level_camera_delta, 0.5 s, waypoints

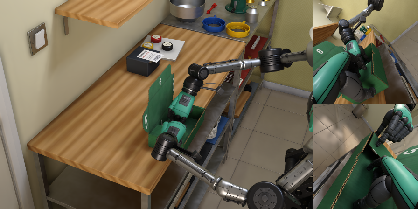R 104 1008 1231, -18 98 7, -41 0 -91, 59, tips 13 -4 124, 14 96 125, 6 44 67, -10 41 60, -21 40 54. L 91 966 1104, 3 88 47, -35 45 -82, 31, tips 15 -16 124, 15 -81 125, 6 -44 74, -10 -40 66, -21 -39 60. Base. Camera 1863, 1 59 81, 100 -2 0

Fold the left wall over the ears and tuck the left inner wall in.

R500516504500500498485t502503500i502498500m500500503r500500501l500499502 L494511503461503506498i500504500m500500501r500500501l501500500 B500500500
